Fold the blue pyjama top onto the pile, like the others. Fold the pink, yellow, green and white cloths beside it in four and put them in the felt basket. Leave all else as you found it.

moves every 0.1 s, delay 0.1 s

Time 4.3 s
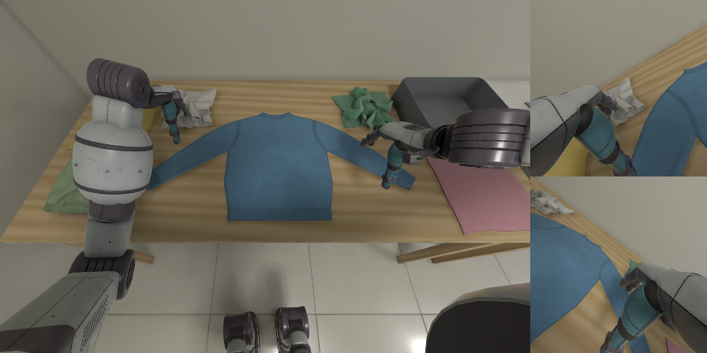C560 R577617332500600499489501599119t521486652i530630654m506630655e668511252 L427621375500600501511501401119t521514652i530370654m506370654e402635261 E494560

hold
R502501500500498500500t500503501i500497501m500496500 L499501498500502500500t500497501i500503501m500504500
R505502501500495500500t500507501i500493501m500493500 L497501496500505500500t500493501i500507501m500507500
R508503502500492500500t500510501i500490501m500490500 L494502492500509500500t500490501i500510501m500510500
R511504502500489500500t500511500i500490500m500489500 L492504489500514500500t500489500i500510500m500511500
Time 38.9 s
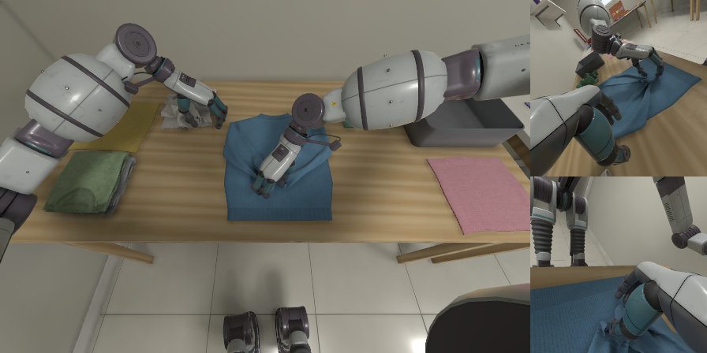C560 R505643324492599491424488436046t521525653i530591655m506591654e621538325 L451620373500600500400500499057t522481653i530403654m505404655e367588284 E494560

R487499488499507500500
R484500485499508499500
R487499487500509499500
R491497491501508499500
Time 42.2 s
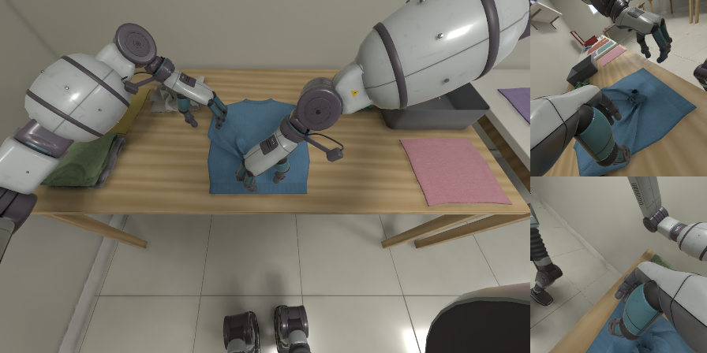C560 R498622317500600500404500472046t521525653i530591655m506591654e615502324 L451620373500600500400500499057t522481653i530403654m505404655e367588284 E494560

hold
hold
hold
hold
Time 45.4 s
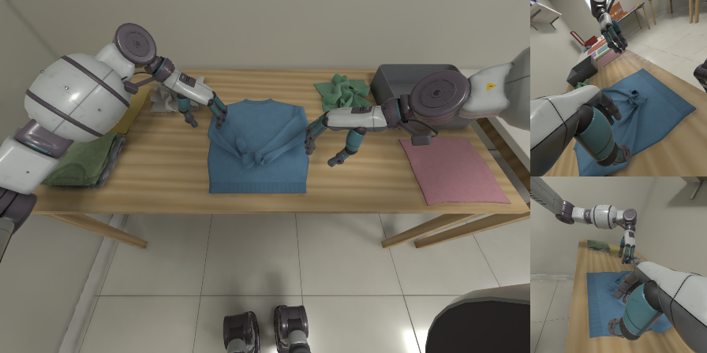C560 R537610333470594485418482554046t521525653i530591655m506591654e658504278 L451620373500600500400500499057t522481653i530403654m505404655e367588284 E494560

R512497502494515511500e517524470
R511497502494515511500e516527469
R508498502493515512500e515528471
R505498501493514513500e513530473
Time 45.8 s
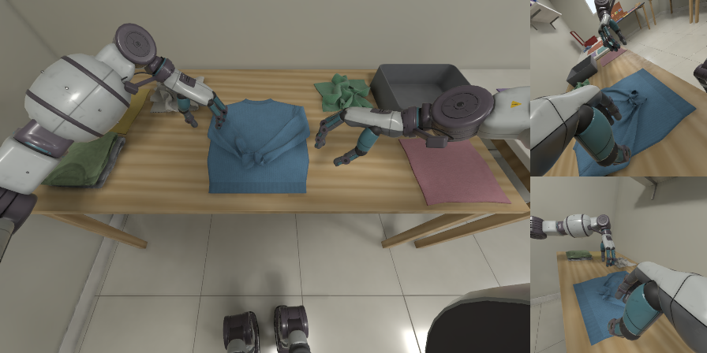C560 R542607334452587486436477573046t521525653i530591655m506591654e665514264 L451620373500600500400500499057t522481653i530403654m505404655e367588284 E494560

R503499501492514514500e511536473
R500500500492513515500e508539474
R496500501492512516500
R493500501491512516500
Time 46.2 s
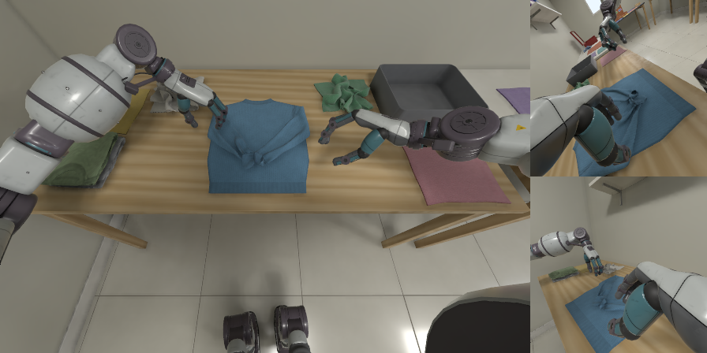C560 R543606335433573488458475587046t521525653i530591655m506591654e670529253 L451620373500600500400500499057t522481653i530403654m505404655e367588284 E494560

R490502501491511516500
R486501502491510517500
R482500505491510517500
R482501509492510515500
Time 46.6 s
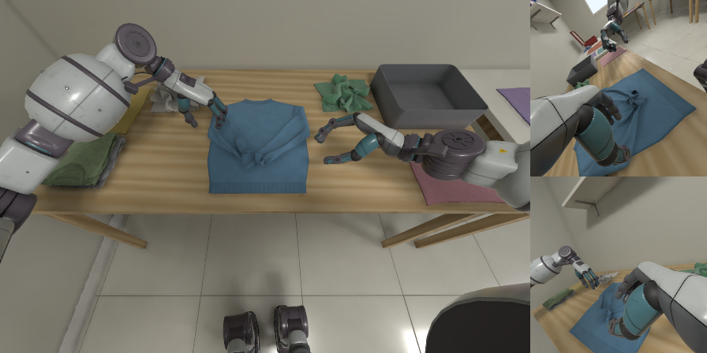C560 R538605336416553492478480596046t521525653i530591655m506591654e671548245 L451620373500600500400500499057t522481653i530403654m505404655e367588284 E494560

R483501515495511512500
R486502520496512509500e489541503
R487503523497512506500
R487505524498511504500
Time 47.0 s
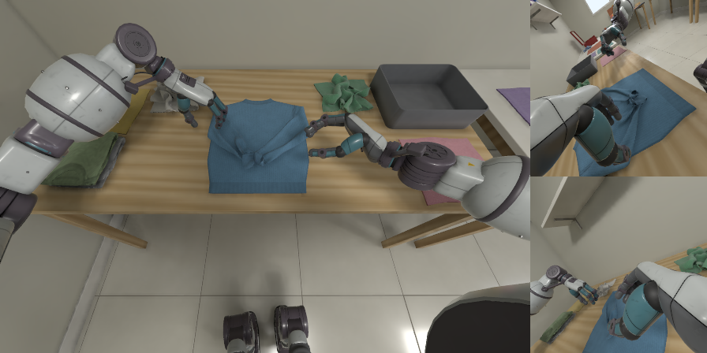C560 R530605342407536502497487599046t521525653i530591655m506591654e668567245 L451620373500600500400500499057t522481653i530403654m505404655e367588284 E494560

R485505524498510503500
R483506523497510503500
R480506521496509502500
R477507518495508501500
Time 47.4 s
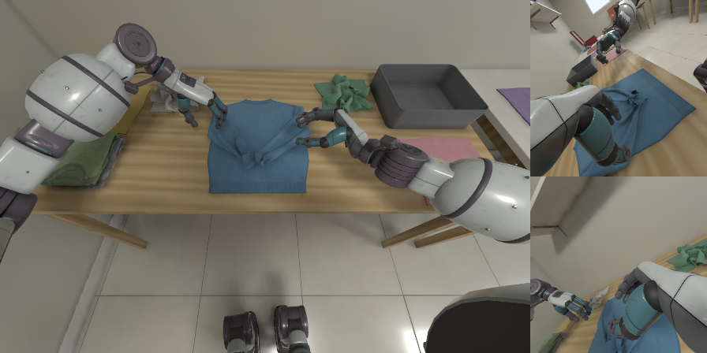C560 R524607353406531514512492599046t521525653i530591655m506591654e661581251 L451620373500600500400500499057t522481653i530403654m505404655e367588284 E494560

R474507516495506500500
R471507514495505499500
R469507512494504498500
R466507509494502497500
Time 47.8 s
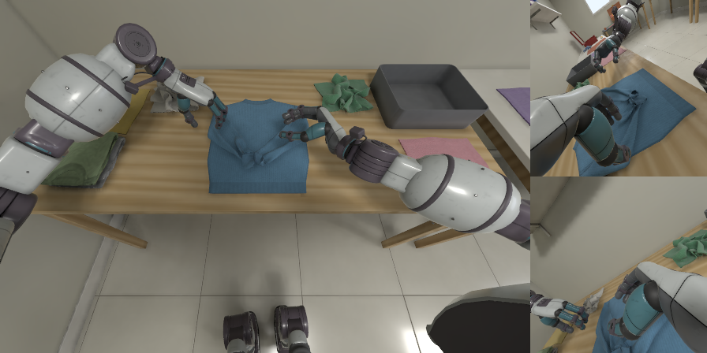C560 R513610360407532520521499598046t521525653i529591655m506591654e653593261 L451620373500600500400500499057t522481653i530403654m505404655e367588284 E494560

R464506506495501496500e476515533
R463505504495500496500e475511535
R462505502494499495500e474509535
R462505499494498494500e473507536
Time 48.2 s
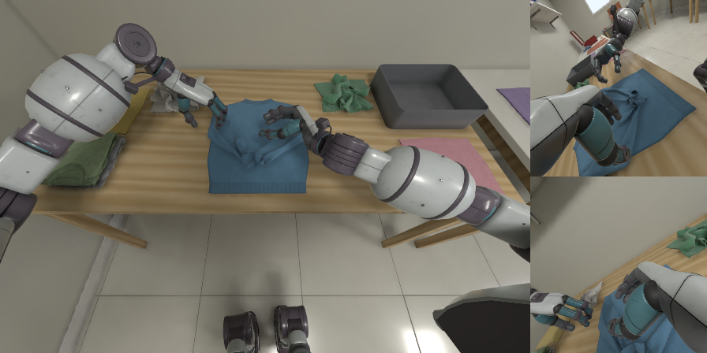C560 R497613363409538519523506597046t521525653i529591655m506591654e642600274 L451620373500600500400500499057t522481653i530403654m505404655e367588284 E494560

R462504496495497493500e473503537
R462504494496497491500e472500537
R463503492496496491500e471497537
R464503489496495490500e472495536
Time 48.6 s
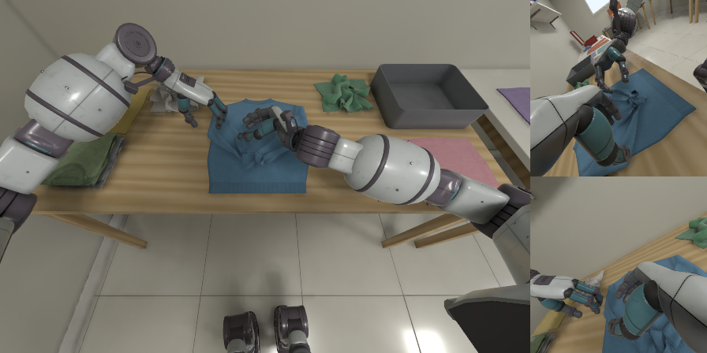C560 R481616361413548513520511597046t521525653i529591655m506591654e630602289 L451620373500600500400500499057t522481653i530403654m505404655e367588284 E494560

R466504488496494490500e472493535
R468502487497494489500e472489535
R470503486498494488500e472487534
R472502485498494489500e471485533
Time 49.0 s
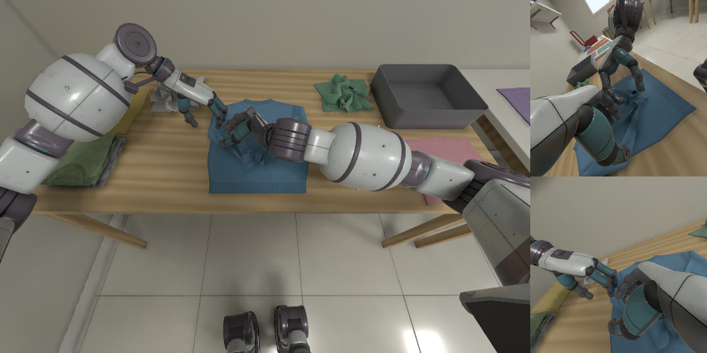C560 R467618355420560503515514598046t521525653i529591655m506591654e618600304 L451620373500600500400500499057t522481653i530403654m505404655e367588284 E494560

R474502484498494489500e472484531
R477502483499494489500e472482530
R479501483499494488500e472480529
R481502483499494488500e472480527
